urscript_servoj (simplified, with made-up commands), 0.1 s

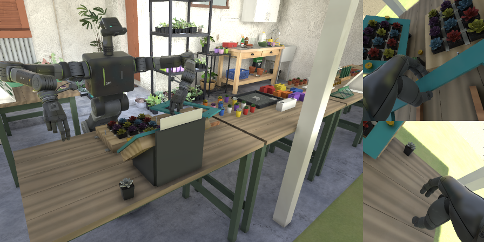R joints 125 70 -118 94 84 -55 26, 550 -420 163, 0 0 -100, 100 0 0, 57, tips 15 11 125, 24 82 125, 6 83 126, -10 40 66, -21 39 60. L joints 109 52 -108 96 118 -50 -36, 513 186 112, 0 1 -100, -36 93 1, 33, tips 15 -22 125, 24 -69 125, 6 -70 124, -10 -41 57, -22 -41 51. Torso joints 230. Base. Camera 1520 -559 627, -72 56 -41, 61 80 3
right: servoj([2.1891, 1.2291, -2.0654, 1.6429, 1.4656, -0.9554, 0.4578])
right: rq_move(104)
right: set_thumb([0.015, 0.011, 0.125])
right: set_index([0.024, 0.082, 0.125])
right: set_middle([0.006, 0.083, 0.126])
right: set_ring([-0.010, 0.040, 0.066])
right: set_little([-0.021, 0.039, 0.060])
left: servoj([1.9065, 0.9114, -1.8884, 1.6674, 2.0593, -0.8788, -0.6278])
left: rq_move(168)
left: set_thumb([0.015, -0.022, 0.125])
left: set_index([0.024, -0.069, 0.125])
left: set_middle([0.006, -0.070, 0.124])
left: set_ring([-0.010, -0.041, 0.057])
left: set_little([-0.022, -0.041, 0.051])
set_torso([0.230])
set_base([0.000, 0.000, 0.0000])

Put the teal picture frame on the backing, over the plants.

right: servoj([2.1894, 1.2299, -2.0654, 1.6439, 1.4651, -0.9553, 0.4580])
right: set_ring([-0.010, 0.041, 0.066])
right: set_little([-0.021, 0.039, 0.059])
left: servoj([1.9900, 0.8433, -1.9758, 1.7380, 1.9168, -0.7669, -0.2819])
left: rq_move(207)
left: set_thumb([0.019, -0.060, 0.110])
left: set_index([0.021, -0.050, 0.119])
left: set_middle([0.005, -0.052, 0.118])
left: set_ring([-0.011, -0.042, 0.056])
left: set_little([-0.021, -0.041, 0.051])
set_base([0.000, 0.000, 0.0002])
